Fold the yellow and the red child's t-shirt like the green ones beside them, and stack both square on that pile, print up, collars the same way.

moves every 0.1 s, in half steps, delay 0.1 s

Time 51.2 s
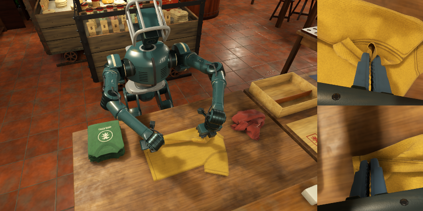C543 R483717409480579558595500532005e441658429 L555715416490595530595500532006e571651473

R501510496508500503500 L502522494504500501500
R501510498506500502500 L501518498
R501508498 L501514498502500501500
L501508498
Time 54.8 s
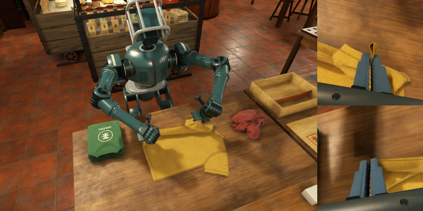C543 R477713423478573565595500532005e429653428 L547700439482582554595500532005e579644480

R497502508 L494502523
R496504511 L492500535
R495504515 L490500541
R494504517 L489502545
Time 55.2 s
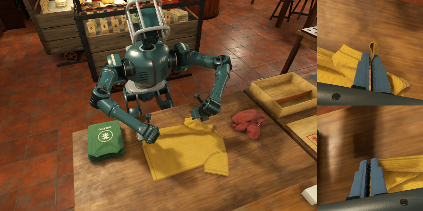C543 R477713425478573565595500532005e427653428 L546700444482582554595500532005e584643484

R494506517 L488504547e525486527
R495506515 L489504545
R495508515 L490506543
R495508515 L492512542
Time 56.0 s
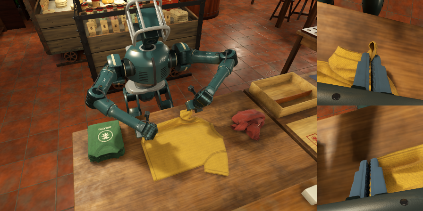C543 R474716431478573565595500532005e422653428 L541705463482582554595500532006e593642493

R498504506 L496512518e503498505
hold
L499502502
L500500500
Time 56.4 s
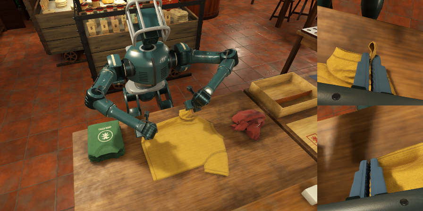C543 R474717432478573565595500532005e422654428 L540707466482582554595500532006e594642494

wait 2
L501500498
R501500498 L503498492
R501498496 L507494485
R503498492 L510492478
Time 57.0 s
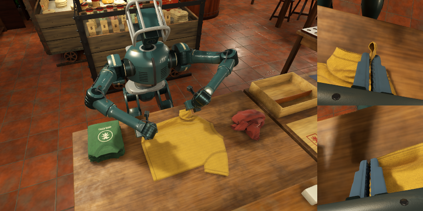C543 R474716432478573565595500532005e422654428 L541707464481582554595500532006e593642494

R503498491 L511490472
R502498488502498501500 L513490467
R504498489 L514492465
R504498489502500501500 L514496465
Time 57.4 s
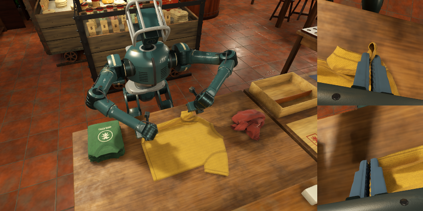C543 R475716429478572565595500532005e424654428 L544705457481582554595500532006e591642491

R504498487 L512496464
R504500487 L512498466e481500481
R504502487 L512502464e479500480
R504502489502500501500 L514504465
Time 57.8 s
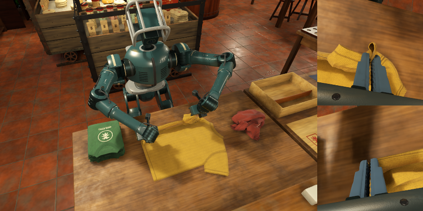C543 R476716426478572566595500532005e427655428 L547704449481582554595500532006e587643486

R504500489 L512506464
R504500487 L512508466
R504500487e517498499 L511510468
R504500489501500503500 L510512470
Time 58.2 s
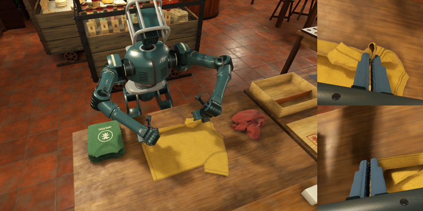C543 R477716424478571567595500532005e430656428 L549706442481582554595500532006e583646482

R503500486 L510512470
R504504489502500501500 L510512472
R504504489 L506514475
R504504489 L506516477
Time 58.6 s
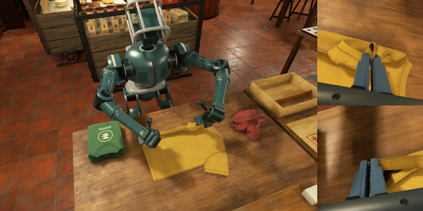C543 R478716421477570567595500532005e433657428 L551709436482582554595500532006e578650478

R504504489 L506518477
R503504491502500501500 L506518481
R501504490 L503518484
R501504492 L503516486
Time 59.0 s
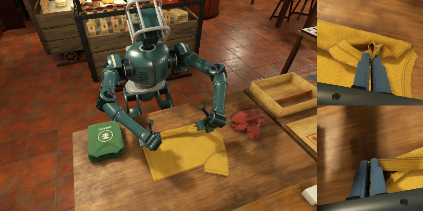C543 R478717419477570568595500532005e436659428 L552712432482582554595500532006e574654474

L501512490
R501502498
hold
hold
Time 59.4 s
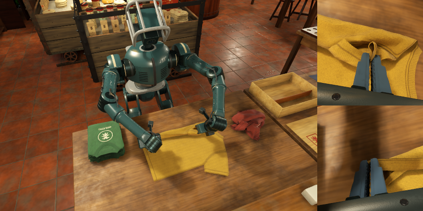C543 R479718418477570568595501532005e436659428 L552714430482582554595500532006e573655473

R500500500
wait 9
R501500498
R501500496498500499500
R502502494496500499500
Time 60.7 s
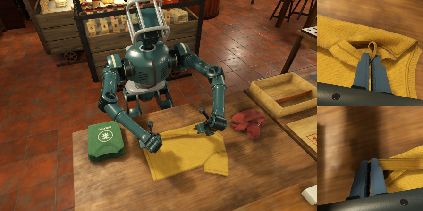C543 R479718418477570567595500532005e437659428 L552714430482582554595500532006e573655473

R503500492494500498503
R504500489494500498500
R504500489492500497507
R504502489492500497500
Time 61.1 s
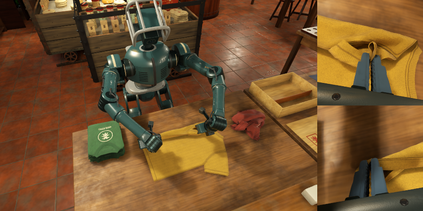C543 R480718416478573564595500532012e437659428 L552714430482582554595500532006e573655473

R502500488494500498510
R502500488496500499500
R503500491494500498511
R504500489494500498500
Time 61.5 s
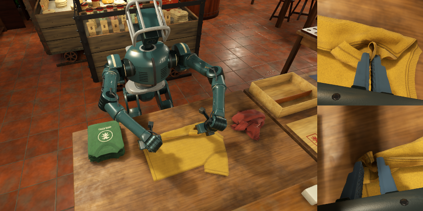C543 R480718413479576561595500532031e437658428 L552714430482582554595500532005e573655473

R503500486494500498509
R503500486494500498500
R503498486492500497500
R505494485485500495500
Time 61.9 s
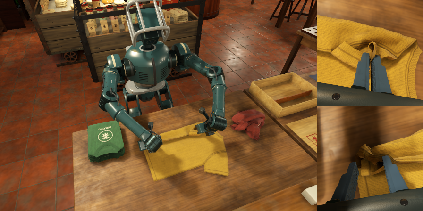C543 R481718410481580557595500532040e438658428 L552714430482582554595500532005e573655473

R504492482475500492500
R503484480471500492500
R505476479472500490504e471456505
R507470479473500491500
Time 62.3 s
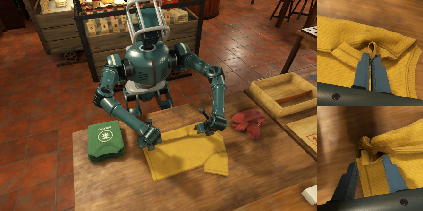C543 R482714405487591539595500532044e431650429 L552714430482582554595500532005e573655473

R506466477473500491500
R506466477473500491500
R503466478475500492500
R504470482481500494500
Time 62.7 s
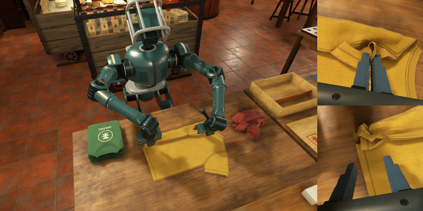C543 R483707401492597523595500532044e426642431 L552714430482582554595500532005e573655473

R503478486487500496500
R503490492
R501496498498500499500
hold
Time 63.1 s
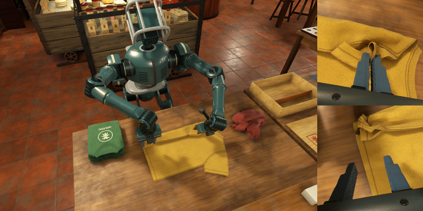C543 R484704399494598516595500532044e424640431 L552714430482582554595500532005e573655473

hold
L501500498498500499500
L500500494496500499497
L501500492494500498500
L499500489494500498500
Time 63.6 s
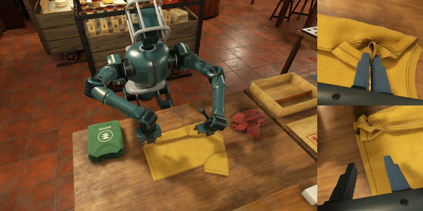C543 R483704399494598516595500532044e424640431 L553714429483584552595500532004e573655474

L500500487492500497504
L500500487492500497508
L503500486491500497500
L503502484489500496510
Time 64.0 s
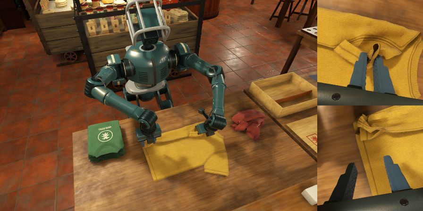C543 R483704399494598516595500532044e424640431 L553714426485587546595500532016e572654474

L504504482489500496500
L504504482489500496511
L504506482487500496500
L505506480487500496510
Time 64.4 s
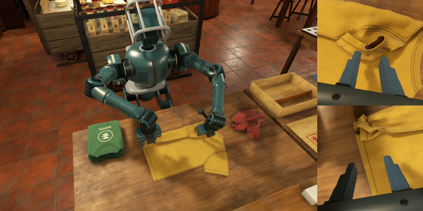C543 R483704399494598516595500532044e424640431 L553715422487591539595500532032e573653474

L505504479487500496500
L506502477485500495500e501488503
L506496477479500493500e509476510
L506490475473500491500e519470519
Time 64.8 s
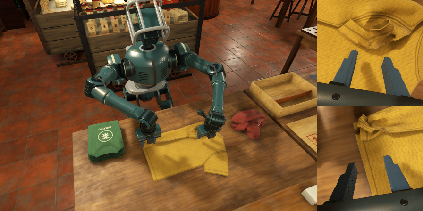C543 R483704399494598516595500532044e424640431 L555715417491596528595500531041e574650475

L509480473472498490500e520466522
L510472470470500490503
L509464467470500490500
L509460467470500490500
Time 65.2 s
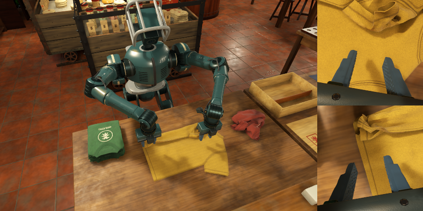C543 R483704399494598516595500532044e424640431 L556710411498600506595500532044e577643479

L511456468472500490500
L510456470475500492500
L507464473480500495500
L505474480485500495500
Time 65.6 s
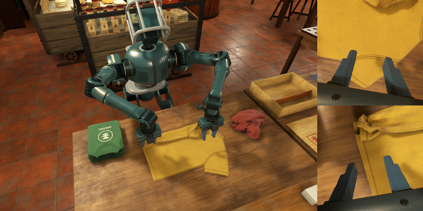C543 R483704399494598516595500532044e424640431 L559700404504599486595500532044e579637483

L504484489
L501496496498500499500
hold
hold
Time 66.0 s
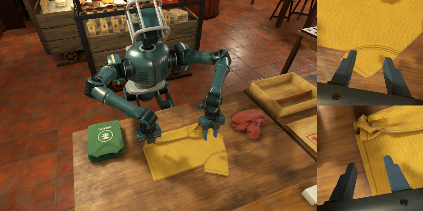C543 R483704399494598516595500532044e424640431 L559699403505599484595500532044e579636483

R499500504499508502500 L497500509500492500503
R497500508497516501500 L496500518499484502500
R494500511497524501500 L496500524501478503500
R492500512497530501496 L494500530503470503500
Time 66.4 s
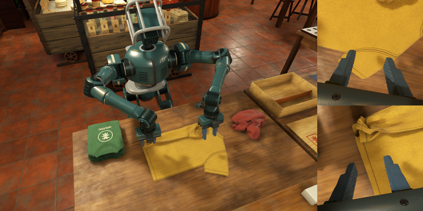C543 R483704401495599516598502519044e423639432 L558699407506599485590501544047e580635485

R491502514497534501500 L490502535503466505500
R492502516495536503494 L492502537501464504503
R494500517495538503500e482482509 L492504537503462505500e505480516
R494500517496538501500e484480509 L492504535503462505500
